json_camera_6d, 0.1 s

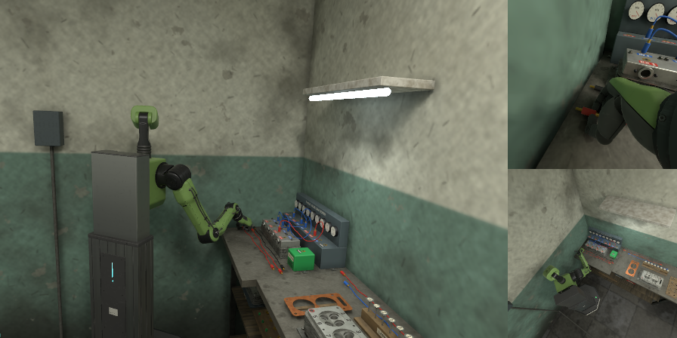R -66 383 2060, -18 81 56, 96 3 27, 0, tips 18 36 106, 18 58 107, 7 43 70, -10 40 62. Base. Camera 1513, 5 -99 -16
{"arm": {"position": [-0.066, 0.383, 2.060], "rotation": [-0.201, -0.591, 0.781, 0.963, 0.025, 0.267], "gripper": 0.000, "thumb": [0.018, 0.036, 0.106], "index": [0.018, 0.058, 0.107], "middle": [0.007, 0.043, 0.070], "ring": [-0.010, 0.040, 0.062]}, "base": [0.000, 0.000, 0.000]}

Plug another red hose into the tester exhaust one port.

{"arm": {"position": [-0.066, 0.383, 2.060], "rotation": [-0.202, -0.591, 0.781, 0.963, 0.026, 0.268], "gripper": 0.000, "thumb": [0.019, 0.050, 0.098], "index": [0.021, 0.043, 0.098], "middle": [0.007, 0.043, 0.067], "ring": [-0.010, 0.040, 0.059]}, "base": [0.000, 0.000, 0.000]}
